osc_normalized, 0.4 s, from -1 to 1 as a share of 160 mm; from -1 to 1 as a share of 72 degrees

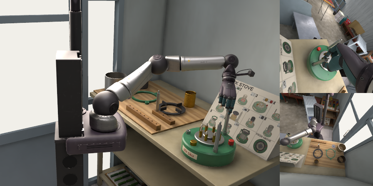R 635 -46 198, 0 0 -100, -39 -92 0, 4, tips 15 33 124, 19 59 126, 7 45 63, -10 43 56, -22 42 51. Base. Camera -98 -1204 776, 23 90 -37, 97 -22 6

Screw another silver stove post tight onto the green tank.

[0.011, 0.004, 0.004, -0.001, -0.005, 0.411, 0.69, -0.005, -0.066, 0.007, -0.013, 0.071, 0.007, 0.000, -0.006, 0.032, 0.002, -0.009, 0.024, -0.003, -0.009, 0.023, 0.000, 0.000, 0.000]
